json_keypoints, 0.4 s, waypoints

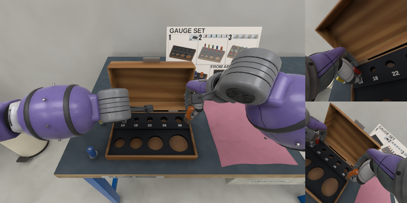R 458 -120 964, 0 0 -100, 98 18 0, 15, tips 16 27 125, 21 59 125, 4 55 126, -12 52 122. L 505 111 877, 8 7 -99, -96 -25 -9, 34, tips 15 -22 124, 22 -71 126, 3 -71 125, -12 -72 122. Base. Head 0 46. Camera 175 0 1291, 70 0 -72, 0 -100 0
{"right": {"points": [457.5, -119.7, 1083.9, 440.4, -123.1, 963.9, 474.9, -116.6, 963.9], "thumb": [16.0, 26.7, 124.8], "index": [20.7, 58.9, 125.3], "middle": [3.5, 54.8, 125.7], "ring": [-12.4, 51.6, 121.9]}, "left": {"points": [495.6, 102.6, 996.6, 478.8, 104.4, 874.7, 530.9, 118.1, 879.8], "thumb": [15.0, -22.0, 124.5], "index": [21.5, -71.2, 126.0], "middle": [3.5, -71.2, 125.4], "ring": [-12.4, -71.5, 121.8]}, "base": [0.0, 0.0, 0.000], "head": [0.001, 0.799]}

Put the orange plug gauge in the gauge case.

{"right": {"points": [466.1, -114.5, 1077.7, 457.1, -116.7, 957.7, 477.2, -114.8, 957.8], "thumb": [16.1, 47.7, 118.8], "index": [19.9, 44.6, 119.5], "middle": [4.3, 48.3, 122.7], "ring": [-12.4, 52.3, 121.9]}, "left": {"points": [494.4, 104.3, 1025.6, 477.6, 106.1, 903.7, 529.8, 119.8, 908.7], "thumb": [15.1, -21.8, 124.5], "index": [21.5, -71.3, 126.0], "middle": [3.5, -70.7, 125.3], "ring": [-12.4, -71.7, 122.2]}, "base": [0.0, -0.2, 0.000], "head": [0.001, 0.797]}
